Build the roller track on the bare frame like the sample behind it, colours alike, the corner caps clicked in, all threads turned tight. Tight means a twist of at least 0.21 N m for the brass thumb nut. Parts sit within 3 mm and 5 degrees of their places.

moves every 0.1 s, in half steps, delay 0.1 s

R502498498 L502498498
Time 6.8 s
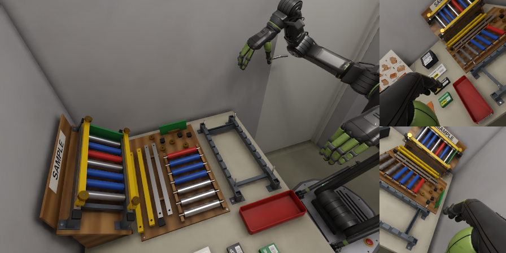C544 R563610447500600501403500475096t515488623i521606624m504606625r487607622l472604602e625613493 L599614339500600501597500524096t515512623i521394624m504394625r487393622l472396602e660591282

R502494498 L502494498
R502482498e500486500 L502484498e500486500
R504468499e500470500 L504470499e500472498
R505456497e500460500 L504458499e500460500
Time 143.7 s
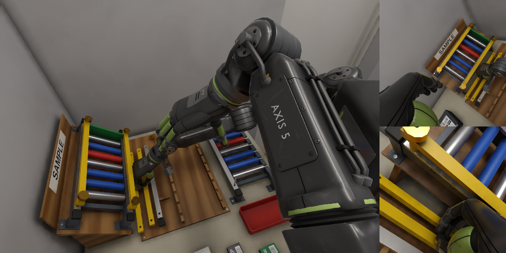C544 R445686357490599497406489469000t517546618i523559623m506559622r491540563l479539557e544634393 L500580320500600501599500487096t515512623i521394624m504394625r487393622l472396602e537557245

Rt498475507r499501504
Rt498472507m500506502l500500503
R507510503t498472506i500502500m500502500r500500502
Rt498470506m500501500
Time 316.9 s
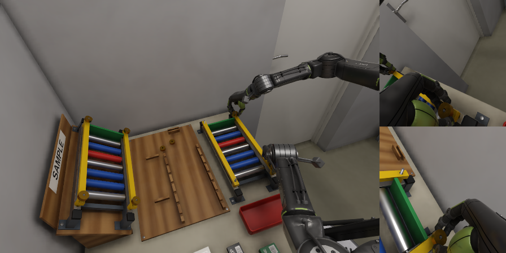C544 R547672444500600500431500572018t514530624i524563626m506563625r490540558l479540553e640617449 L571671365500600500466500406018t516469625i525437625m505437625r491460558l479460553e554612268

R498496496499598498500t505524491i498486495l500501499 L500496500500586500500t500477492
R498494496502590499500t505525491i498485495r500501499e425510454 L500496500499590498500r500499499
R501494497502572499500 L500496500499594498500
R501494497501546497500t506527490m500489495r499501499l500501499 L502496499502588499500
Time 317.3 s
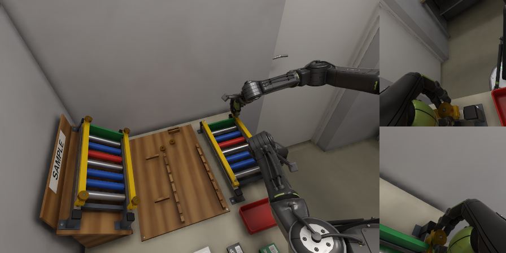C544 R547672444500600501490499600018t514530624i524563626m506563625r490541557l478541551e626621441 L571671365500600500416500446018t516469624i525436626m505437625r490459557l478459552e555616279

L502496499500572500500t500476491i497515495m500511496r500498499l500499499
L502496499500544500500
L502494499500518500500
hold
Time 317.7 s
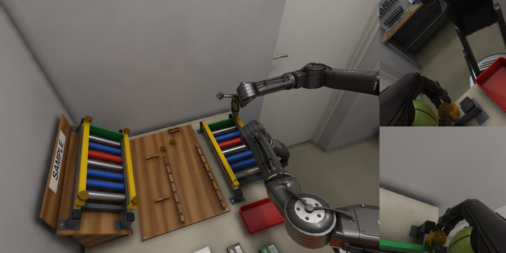C544 R547672444501600501504499600018t514530624i524563626m506563625r490542556l478542551e621621438 L571671365501600501401501486018t516469624i525436626m506437625r490457556l478458551e558616292

hold
R499496498498494501500t504516495i498491497m500493497r500501500 L502496499498492501500t500485495i498510497m500507497
R501496497498480501500t501503500i500498500m500499500r500501500 L502496499498478501500t500497500i500502500m500501500
R501496497499444498500t500498500i500502500m500502500r500499500 L502496499501442502500t500502500i500498500m500498500e488500447
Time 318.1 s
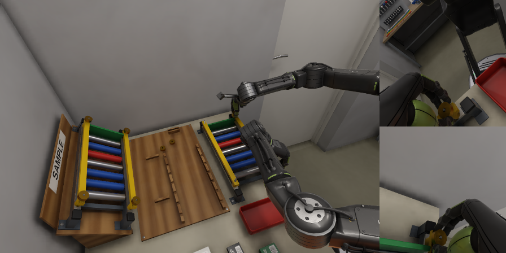C544 R547672444500600501500499600019t514529624i524563626m506563625r490542556l478542551e621621438 L571671365500600500401500483019t515470624i525436626m506436625r490457556l478458551e558616293

R499498498499410498500t499497500i500504500m500504500r500499500 L501498497501408502500t500503500i500496500m500496500
R503498497499402498500t499496500i500505500m500505500 L503498497500400500500t500504500i499496500m500495500e487492414
R506496498500408500500t499497500e567478538 L503498497500404500500t500503500m500497500e489472430
R504498498500416500500t500499500i500502500m500501500r500500502l500499501 L503498497500412500500i500498500m500499500
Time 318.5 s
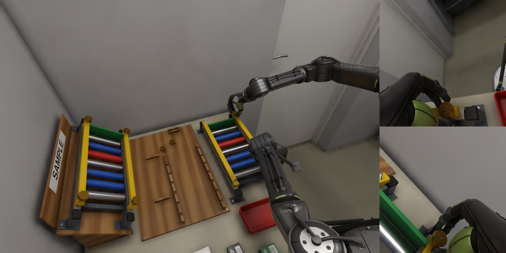C544 R547672444501600501441500581028t514525625i525568626m506567625r490542556l478542550e634619446 L571671365499600499432499427027t515474625i525431626m506432625r490457556l478458551e555616278

R502496499500424500500l500499503 L503498497502420499500t500501499r500501501l500501501
R502498499500430500500t501501500i499500499r500499506l501498506e532482514 L504498498502428499500i499500499r500501502l501503503e500496474
R502498499497432499500r500499504l500499504 L504498498502430499500i499501499r500502506l501502505e508536479
R502498499497432499500 L502498499500428500500m501500500r500501504l500501503
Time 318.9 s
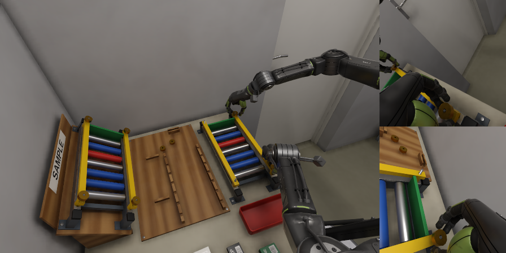C544 R547672444501600501407501535029t514525624i524569625m506568625r490541560l478540555e644615451 L571671365500600500484500401029t515475624i525431625m506432625r490458557l478460553e554610268

R502498499500432500500r500500502l500500502 L499498498500424500500l500500502e511544504
R502496499501430502500i500499500 L499498498501424502500r500500502l500500502
R502496499500430500500m500501500r500500502 L501498497501426502500
R501498497500428500500r500500502l501500502 L502498499500426500500r500500502
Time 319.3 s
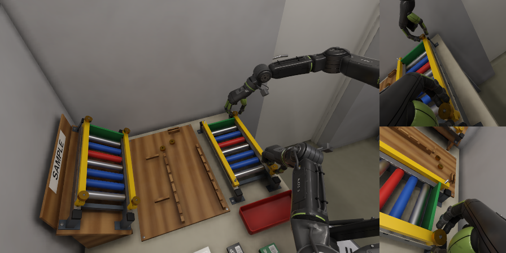C544 R547672444501600501400501491028t515525625i524569625m506568625r490541563l478540557e646613452 L571671365500600500532500405029t515475624i524431625m506432625r490459561l478460556e556620268

R500496496500428500500r500500502 L500498500500426500500r500500502l500500502
R500496496500432500500r500500502 L502500499500430500500r500500502e514526557
R500496496498440501500l500499501 L502498499500440500500r500500502
R503496497501464502500 L501498497499466503500l501500501
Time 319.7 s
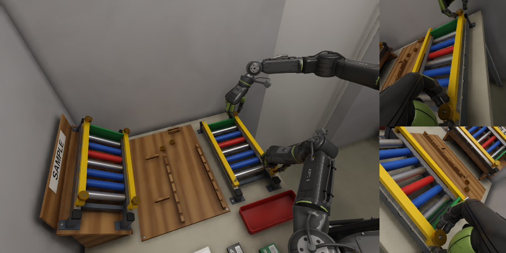C544 R547672444501600500422501438028t515525625i524568625m506569625r490540565l479540559e638616449 L571671365500600501580500440029t515475624i524431625m507432625r490459564l478460558e559628278

R503498497501488502500 Lr500501501
Lr500501501
L503498497500500500500l500501501
Rl501500500
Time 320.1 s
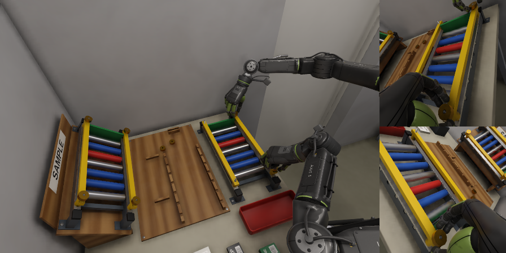C544 R547672444500600500429500430028t515525625i524568625m506569625r490540566l478539560e635616447 L571671365499600500586501448029t515475624i524431625m507432625r490460566l479460559e560629282

R501498497502502499500t500506500i500496500m500495500 L502498499499502498500t500494500i499504500m500505500
R501498497502508499500 L501498497499508498500t500492500
R501496497500520500500i500496500m500495500 L501498497500520500500t500497500i500504500m500505500
R501496497500546500500t500501499i500501500m501500500 L501500497500548500500t500503500i500504500m500499500
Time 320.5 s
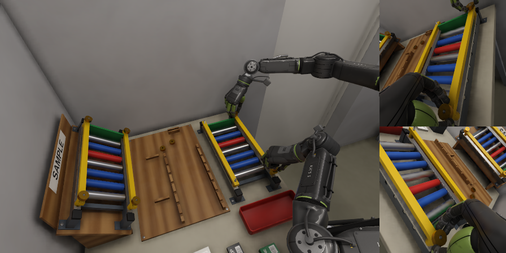C544 R547672444501600500426501433023t515528625i524565625m506565625r490540566l479539560e635616447 L571671365500600500583500445023t515472624i523435625m507435625r490460566l478461560e560629281

R501498497502568499500t501508498i499498500m500497499l500500499e544482520 L498500496500570500500i500504500m500499500e482468444
R503498497502576499500t502515496i499495498m500494497r500500497l500500497 L500498496502578499500t499498499i500499500m500501499
R503496497500574500500t503516496i499492498m499492497l501500497 L500498496502578499500t500490498i500502499m500505498r500500499l500499499
R501496497498572501500m499492497r500500497 L501498497501576497500t501483496i499505498m499508497r500500497l501500497e486452469
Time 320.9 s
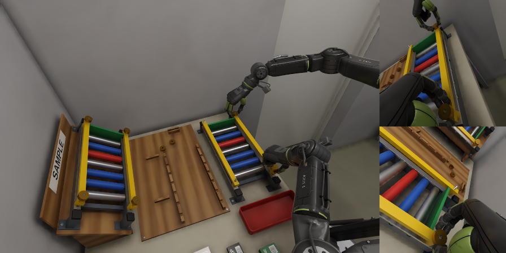C544 R547673444502600501405502470021t514530624i524565625m507566625r490540565l479539559e644613451 L571671365500600500552500415025t515475624i524436625m507434625r490460566l478461560e557623271

R501496497499572503500t504516495i499491497m499490496r500500497l501501497 L501498497499574498500t501483495i499509497m499508497l501499497
R500496496501570502500 L501498497500572500500t501485496r500500497
R501496497500570500500i498492498m500492497r500500497l500500498 L501498497502570499500t500490498i499506499m500504499r500500497l501499497
R499494498500570500500r500501497l500500498 L501498497502570499500r500500497
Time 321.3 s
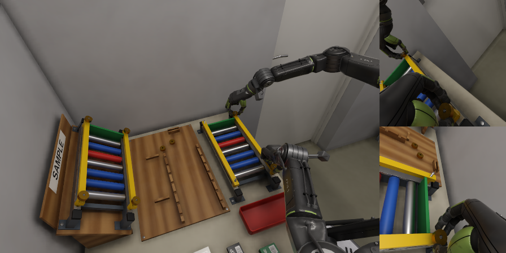C544 R547673444501600501402501522019t514530624i524564625m506564625r490540561l479540555e646612452 L571671365500600499498499400020t515471624i524436625m506438624r490460563l479460557e555614267

R498494496501572502500i498491498l500500498 L501496497502574499500t500489497i499507498r500500497l500500498
R498496496501574502500 L501496497502576499500t500487496m500505498r500500497l500500498e506532534
R499496498500576500500r500501498l500501498 L501498497502580499500t500486496i499509497m500506498l500500498e512548547
R499496498502588499500 L501498497500592500500t500485496r500499498l500499498
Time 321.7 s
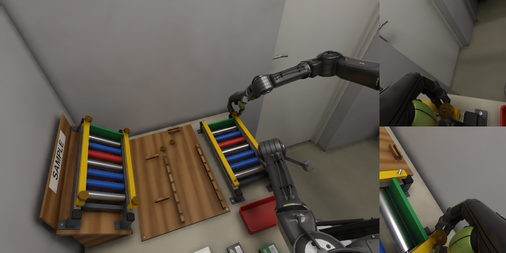C544 R547672444500600500428500569019t514530624i524564625m506564625r490541558l479540553e639615449 L571671365500600500447500415020t516471624i524435625m506437625r491460559l479460554e555615272

R499496498502600499500 L504498498500604500500i498510497
R501494497500592500500t505517495r499501499l500501499 L504496498500594500500m500507497r499499499l500499499
R501494497499570498500 L501496497502570499500
R503494497499540498500 L501496497501540502500
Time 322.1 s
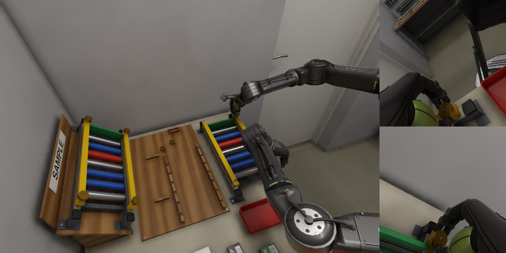C544 R547672444500600500492500600019t512530624i524564625m506564625r490542556l478541551e625619441 L571671366501600500403501476019t515470624i524435625m506438625r490459557l479459552e558619288

R503494497502516499500t509517495 L501496497501514502500r500499499l500499499
hold
hold
R501496497500492500500t507513497i499494498m500495498 L501498497500492500500t500491497i499506498m500504498r500499500
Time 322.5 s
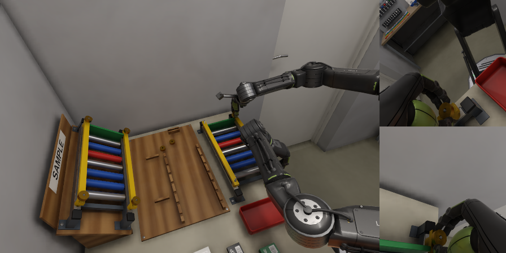C544 R547672444501600501504499600019t512530624i524564625m506563625r490542556l478542551e621620438 L571671366501600500401501487019t515470624i524435625m506437625r490458556l478458551e559619293

R501496497498478501500t502504499i499498499m500499499 L501498497500478500500t500497499i500502499m500501499r499500500
R501496497497444499500t499499500i500501500m500502500 L501498497498444501500t500501500i500499500m500499500r500501500e489502450
R499496498499412498500t499497500i500503500m500504500e563480545 L500498496498410501500t501503500i500497500m500497500r500501500
R501496497500400500500t499497500i500503500m500504500 L502498495500400500500i500497500
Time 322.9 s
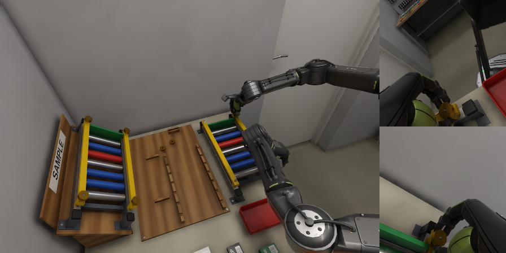C544 R547672444501600500474500596022t513528624i524565625m506565625r490542556l478542551e625619441 L571671366500600499409500458022t514472624i524434625m506436625r490459556l478458551e557619287

R506498498500402500500 L502498495501400502500t501502500
R506500499500408500500m500501500 L503498497501406502500
R503498501498412501500t501499500r500500503l500499503 L504498498502414499500e502500454
R502498499498418501500t502500500r500499504e533474516 L504500498501420497500m500499500r500500503l501502502e512536468
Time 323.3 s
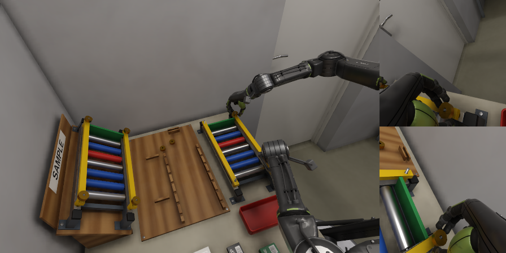C544 R547672444501600501416501555027t512526624i524568625m506568625r490542556l478542551e641615450 L571671365499600499460499408027t515474624i524432625m506434625r490459556l478458551e555618270

R502500499500424500500r501497505l501498506 L504500498500424500500m500498500r500501503l500501503e523566483
R502498499500430500500t502500500r500498505l500499503 L501498497500426500500l500501502e531580497
R502496499498432501500r500499505l500500503 L499496498500428500500r500500502l500501502e533572510
R503498501500430500500l500500502 L499498498501430502500r500500502l500500502
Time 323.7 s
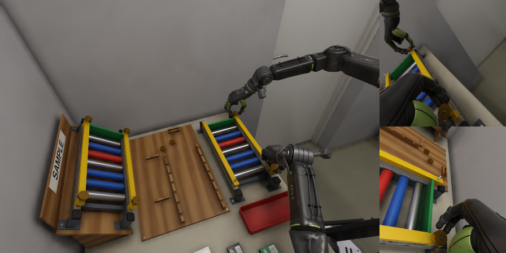C544 R547672444501600501400501501028t514525624i524568625m506568625r490540562l478540556e646611452 L571671365501600500516500401028t515474624i524432625m506432625r490460559l478459553e560629266

R502498499500430500500r500500502 L502498499499430503500r500499504l501502503
R501498497500430500500r500500502l501500502 L501500497498430501500r500499504l501502503
R500496496500432500500 L501500497500432500500l501501503e514522548
R502496495500438500500l501500501 L501500497500440500500r500500502e508510549
